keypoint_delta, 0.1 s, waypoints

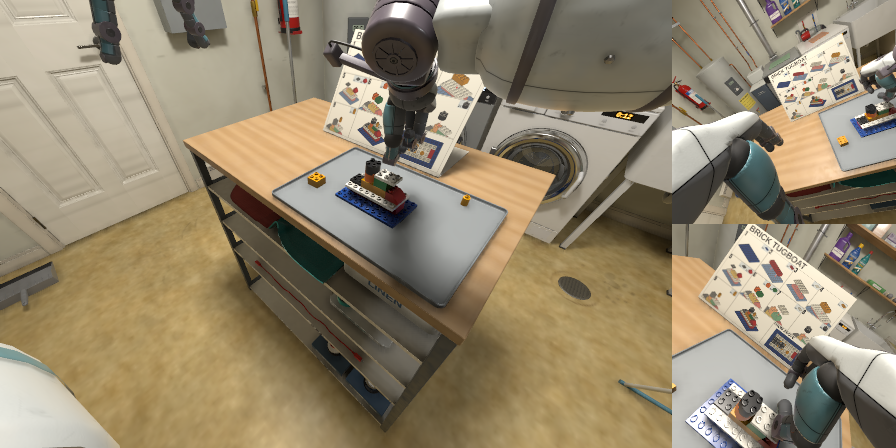R 126 252 460, 0 100 2, 57 -2 82, 9, tips 24 37 133, 26 79 135, 9 54 91. L -267 63 466, 0 100 0, -48 0 -88, 119, tips 21 14 152, 30 -130 154, 6 -130 154. Camera 362, 0 69 73, 100 0 0

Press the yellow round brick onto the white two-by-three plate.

R569499495505501500491501497t500501500i500498499m500501502 L501500500499499500499499500
